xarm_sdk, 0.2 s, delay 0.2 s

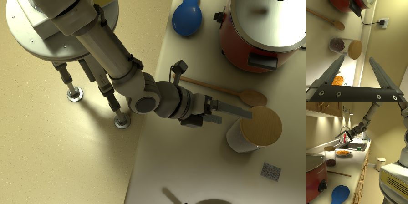R 561 186 236, 50 66 -56, 34 44 83, 80. Camera 601 -49 972, -22 13 -97, 53 85 0
arm.set_servo_cartesian([561.1, 185.9, 235.9, 124.1, -0.2, 142.7])
arm.set_gripper_position(850)

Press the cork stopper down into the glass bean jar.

finish()
